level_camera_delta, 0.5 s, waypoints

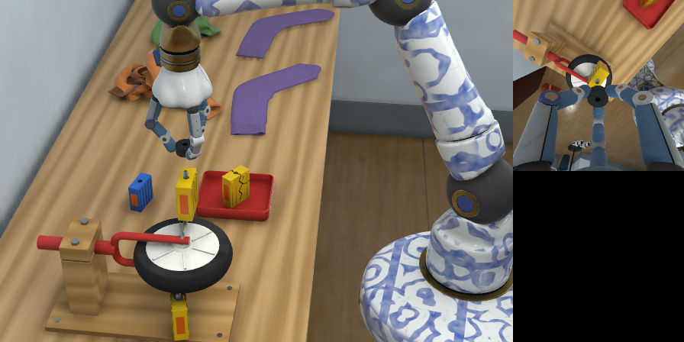R -114 768 1140, 0 100 1, 100 0 -6, 26, tips 0 -21 146, 17 10 146, -18 10 146. Base. Camera 1091, 0 58 81, 100 0 0

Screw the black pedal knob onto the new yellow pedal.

R498511498500500500485t500507497i491494496m509495496 B500500500
